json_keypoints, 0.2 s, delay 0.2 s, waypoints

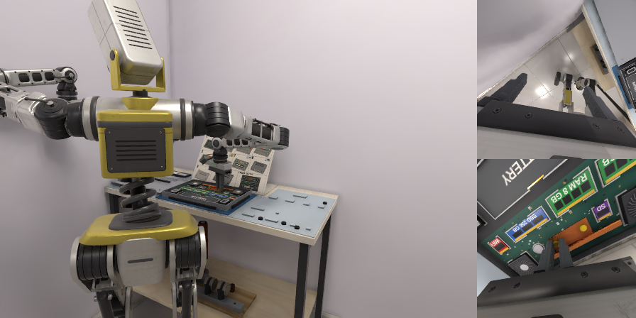R 388 -300 34, 0 -1 -100, 88 47 0, 11. L 370 290 294, 0 0 -100, 0 -100 0, 110. Base. Camera -828 -76 427, 95 -24 -20, -24 -97 3
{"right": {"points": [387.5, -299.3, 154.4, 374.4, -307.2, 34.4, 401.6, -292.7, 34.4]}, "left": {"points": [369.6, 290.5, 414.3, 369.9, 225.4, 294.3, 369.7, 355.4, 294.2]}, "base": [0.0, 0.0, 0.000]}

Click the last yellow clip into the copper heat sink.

{"right": {"points": [388.1, -300.0, 142.3, 376.0, -306.6, 22.4, 399.6, -294.0, 22.3]}, "left": {"points": [369.9, 290.9, 413.5, 370.0, 225.9, 293.5, 369.9, 355.9, 293.5]}}
